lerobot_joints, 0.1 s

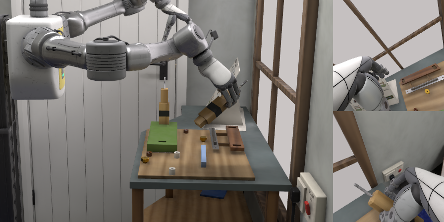R joints 58 79 -54 121 57 -77 135, 671 -350 268, 35 46 -81, 46 -84 -28, 24, tips 14 25 134, 25 65 135, 7 66 136, -12 73 131. L joints 96 53 -63 126 74 -96 92, 579 62 402, 0 0 -100, -100 0 0, 104, tips 9 10 133, 25 -112 135, 6 -113 135, -11 -113 131. Torso joints 714. Camera 232 -1849 609, 15 96 -25, 99 -15 1
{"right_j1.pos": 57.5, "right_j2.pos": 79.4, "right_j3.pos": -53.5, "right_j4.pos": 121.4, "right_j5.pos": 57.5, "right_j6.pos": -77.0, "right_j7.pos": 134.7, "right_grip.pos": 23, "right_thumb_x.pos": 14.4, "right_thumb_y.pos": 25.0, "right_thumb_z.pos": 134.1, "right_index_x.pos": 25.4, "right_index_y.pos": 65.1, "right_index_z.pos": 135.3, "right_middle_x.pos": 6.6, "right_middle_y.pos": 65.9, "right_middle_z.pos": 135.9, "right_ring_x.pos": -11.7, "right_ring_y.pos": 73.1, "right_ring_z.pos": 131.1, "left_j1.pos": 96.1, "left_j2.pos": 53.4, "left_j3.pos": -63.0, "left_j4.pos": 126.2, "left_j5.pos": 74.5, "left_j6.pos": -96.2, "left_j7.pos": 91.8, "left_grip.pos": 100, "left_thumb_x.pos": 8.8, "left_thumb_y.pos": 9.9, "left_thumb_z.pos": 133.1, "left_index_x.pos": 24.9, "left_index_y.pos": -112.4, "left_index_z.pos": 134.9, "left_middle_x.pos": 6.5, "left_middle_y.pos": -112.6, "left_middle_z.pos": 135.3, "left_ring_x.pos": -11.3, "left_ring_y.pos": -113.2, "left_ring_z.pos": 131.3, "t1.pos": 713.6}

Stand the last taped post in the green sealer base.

{"right_j1.pos": 54.3, "right_j2.pos": 84.3, "right_j3.pos": -48.7, "right_j4.pos": 124.4, "right_j5.pos": 59.0, "right_j6.pos": -67.2, "right_j7.pos": 133.5, "right_grip.pos": 9, "right_thumb_x.pos": 17.4, "right_thumb_y.pos": 57.0, "right_thumb_z.pos": 123.1, "right_index_x.pos": 22.6, "right_index_y.pos": 47.6, "right_index_z.pos": 128.4, "right_middle_x.pos": 5.5, "right_middle_y.pos": 54.2, "right_middle_z.pos": 131.5, "right_ring_x.pos": -11.6, "right_ring_y.pos": 69.4, "right_ring_z.pos": 130.1, "left_j1.pos": 95.9, "left_j2.pos": 53.4, "left_j3.pos": -63.2, "left_j4.pos": 126.4, "left_j5.pos": 74.1, "left_j6.pos": -96.1, "left_j7.pos": 92.0, "left_grip.pos": 100, "left_thumb_x.pos": 8.8, "left_thumb_y.pos": 9.9, "left_thumb_z.pos": 133.1, "left_index_x.pos": 24.9, "left_index_y.pos": -112.4, "left_index_z.pos": 134.9, "left_middle_x.pos": 6.5, "left_middle_y.pos": -112.6, "left_middle_z.pos": 135.3, "left_ring_x.pos": -11.3, "left_ring_y.pos": -113.2, "left_ring_z.pos": 131.3, "t1.pos": 716.0}
